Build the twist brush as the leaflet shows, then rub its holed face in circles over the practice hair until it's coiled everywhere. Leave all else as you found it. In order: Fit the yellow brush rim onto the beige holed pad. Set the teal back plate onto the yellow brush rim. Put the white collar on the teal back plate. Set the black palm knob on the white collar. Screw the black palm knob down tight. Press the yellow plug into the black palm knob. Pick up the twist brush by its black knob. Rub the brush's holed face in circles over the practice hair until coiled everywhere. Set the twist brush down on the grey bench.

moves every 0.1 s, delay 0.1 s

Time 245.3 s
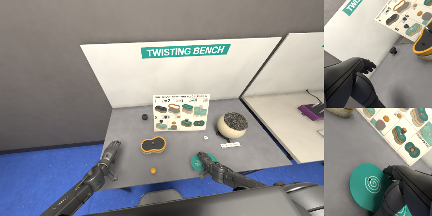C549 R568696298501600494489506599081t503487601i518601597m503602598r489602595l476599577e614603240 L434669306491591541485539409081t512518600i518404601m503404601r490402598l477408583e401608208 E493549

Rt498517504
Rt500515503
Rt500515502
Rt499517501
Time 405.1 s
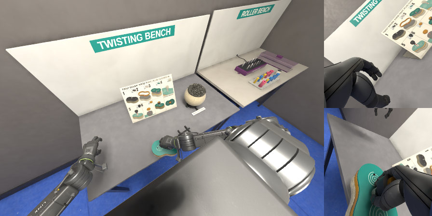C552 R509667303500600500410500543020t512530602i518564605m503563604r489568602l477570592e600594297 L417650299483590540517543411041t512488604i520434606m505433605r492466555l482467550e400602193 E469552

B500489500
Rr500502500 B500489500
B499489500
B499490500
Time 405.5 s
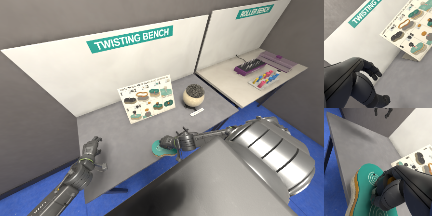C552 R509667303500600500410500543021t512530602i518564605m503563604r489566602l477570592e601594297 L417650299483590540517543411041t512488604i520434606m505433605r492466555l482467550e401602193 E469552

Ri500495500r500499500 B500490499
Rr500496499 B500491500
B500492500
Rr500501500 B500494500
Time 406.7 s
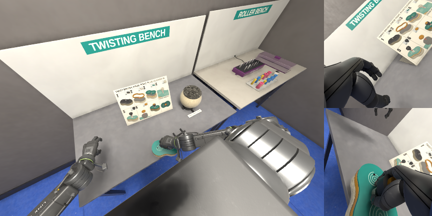C552 R510667303500600500410500543021t512530602i518564605m503563604r489566602l477570592e601594297 L417650299483590540517543411041t512488604i520434606m505433605r492466555l482467550e401602194 E469552

B500492499
Rt502528487r500499500 B500491500
B500490500
B500489500
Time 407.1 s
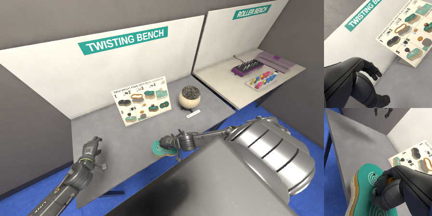C552 R509667303500600500410500543021t513530603i518564605m503563604r489567602l477570592e601594297 L417650299483590540517543411041t512488604i520434606m505433605r492466555l482467550e400602194 E469552

Rr500501500 B500489500
B500489500
B500490499
Rr500499500 B500490499
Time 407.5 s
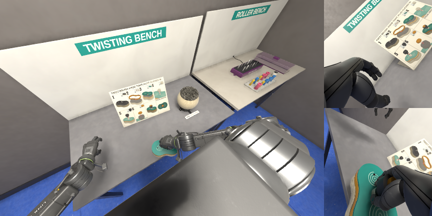C552 R509667303500600500410500543021t513530603i518564605m503563604r489567602l477570592e600594296 L417650299483590540517543411041t512488604i520434606m505433605r492466555l482467550e400602193 E469552

B500491500
B499492500
Rr500501500 B499494500
B500495500
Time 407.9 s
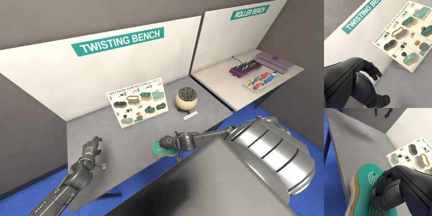C552 R509667303500600500410500543021t513530603i518564605m503563604r489566602l477570592e600594296 L417650299483590540517543411041t512488604i520434606m505433605r492466555l482467550e400602193 E469552

B501497500
Rr500499500
B500499500
B500498500
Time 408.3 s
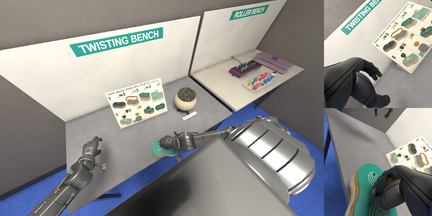C552 R509667303500600500410500543021t513530603i518564605m503563604r489567602l477570592e600594296 L417650299483590540517543411041t512488604i520434606m505433605r492466555l482467550e400602193 E469552

Rr500501500 B500496500
B500495500
B499493500
Rr500499500 B499492500
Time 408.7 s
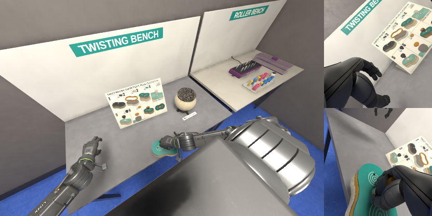C552 R510667303500600500410500543021t513530603i518564605m503563604r489567602l477570592e601594297 L417650299483590540517543411041t512488604i520434606m505433605r492466555l482467550e401602194 E469552

B500491500
B500490500
Rr500501500 B500489499
B500489499
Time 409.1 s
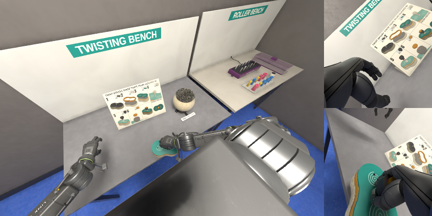C552 R510667303500600500410500543021t513530603i518564605m503563604r489566602l477570592e600594296 L417650299483590540517543411041t512488604i520434606m505433605r492466555l482467550e400602193 E469552

B500489500
Rr500499500 B500490500
B500490500
B500491500
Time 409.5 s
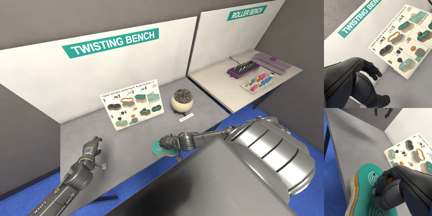C552 R509667303500600500410500543021t513530603i518564605m503563604r489567602l477570592e600594297 L417650299483590540517543411041t512488604i520434606m505433605r492466555l482467550e400602193 E469552

Rr500501500 B500492500
B500493500
B500494500
Rr500499500 B500496500
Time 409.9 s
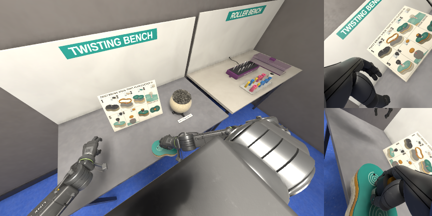C552 R509667303500600500410500543021t513530603i518564605m503563604r489567602l477570592e600594296 L417650299483590540517543411041t512488604i520434606m505433605r492466555l482467550e400602193 E469552

hold
B500499500
Rr500501500 B500498500
B500497500
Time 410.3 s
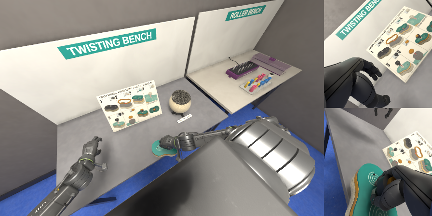C552 R510667303500600500410500543021t513530603i518564605m503563604r489566602l477570592e600594297 L417650299483590540517543411041t512488604i520434606m505433605r492466555l482467550e400602193 E469552

B500496500
Rr500499500 B500494500
B500492499
B500491499
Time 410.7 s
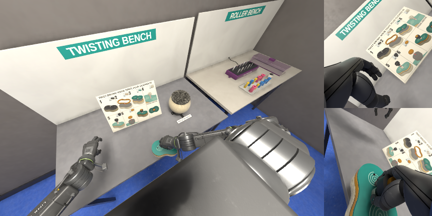C552 R510667303500600500410500543021t513530603i518564605m503563604r489567602l477570592e601594297 L417650299483590540517543411041t512488604i520434606m505433605r492466555l482467550e401602194 E469552

Rr500501500 B500491500
B500490500
B500489500
Rr500499500 B499489500
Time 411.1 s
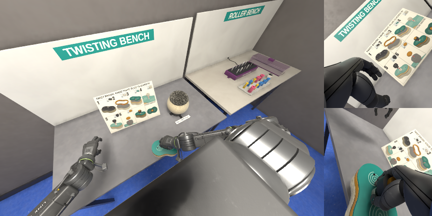C552 R510667303500600500410500543021t513530603i518564605m503563604r489567602l477570592e601594297 L417650299483590540517543411041t512488604i520434606m505433605r492466555l482467550e401602194 E469552

B499489500
B500490499
Rr500501500 B500490499
B500491500
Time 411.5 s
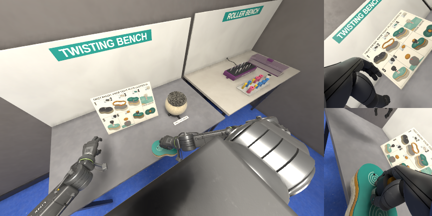C552 R509667303500600500410500543021t513530603i518564605m503563604r489566602l477570592e600594296 L417650299483590540517543411041t512488604i520434606m505433605r492466555l482467550e400602193 E469552

B500492500
Rr500499500 B500494500
B500496500
B500497500
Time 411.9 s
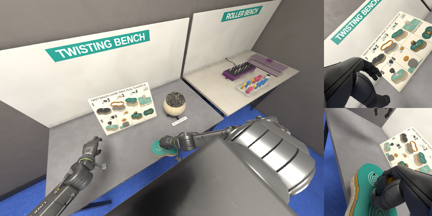C552 R509667303500600500410500543021t513530603i518564605m503563604r489567602l477570592e600594296 L417650299483590540517543411041t512488604i520434606m505433605r492466555l482467550e400602193 E469552

Rr500501500
hold
B500498500
B500496500
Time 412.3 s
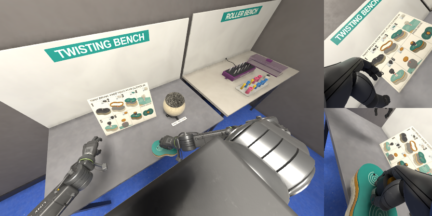C552 R509667303500600500410500543021t513530603i518564605m503563604r489567602l477570592e600594296 L417650299483590540517543411041t512488604i520434606m505433605r492466555l482467550e400602193 E469552

Rt502528486r500498500 B500494500
B500493500
B500492500
Rr500502500 B500491500
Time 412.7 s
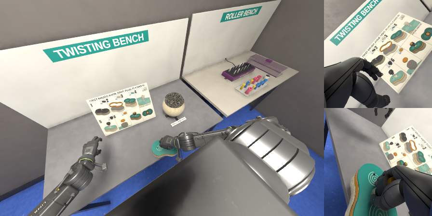C552 R509667303500600500410500543021t513530602i518564605m503563604r489566602l477570592e600594296 L417650299483590540517543411041t512488604i520434606m505433605r492466555l482467550e400602193 E469552

B500490500
B500489500
Rr500499500 B500489499
Rr500497500 B500489499
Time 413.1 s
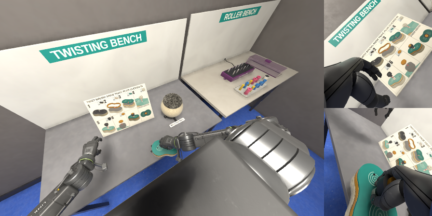C552 R510667303500600500410500543021t513530602i518564605m503563604r489568602l477570592e601594297 L417650299483590540517543411041t512488604i520434606m505433605r492466555l482467550e401602194 E469552

B500490500
Rr500501500 B500490500
B500491500
B500492500
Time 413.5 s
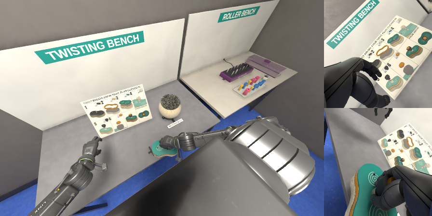C552 R509667303500600500410500543021t513530602i518564605m503563604r489566602l477570592e600594297 L417650299483590540517543411041t512488604i520434606m505433605r492466555l482467550e400602193 E469552

B500494500
Rr500499500 B500495500
B500496500
hold
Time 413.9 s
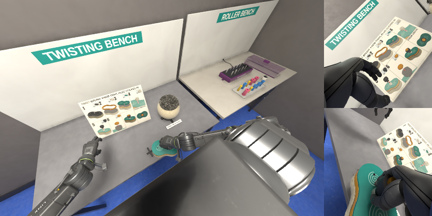C552 R509667303500600500410500543021t513530602i518564605m503563604r489567602l477570592e600594296 L417650299483590540517543411041t512488604i520434606m505433605r492466555l482467550e400602193 E469552

hold
Rr500501500 B500499500
B500497500
B499495500
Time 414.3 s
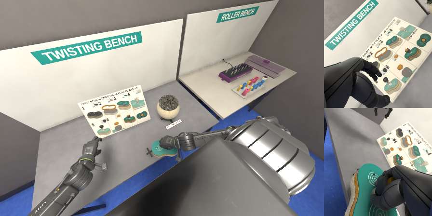C552 R510667303500600500410500543021t513530602i518564605m503563604r489567602l477570592e601594297 L417650299483590540517543411041t512488604i520434606m505433605r492466555l482467550e400602194 E469552

B499493499
Rr500499500 B500492499
B500491500
B500490500
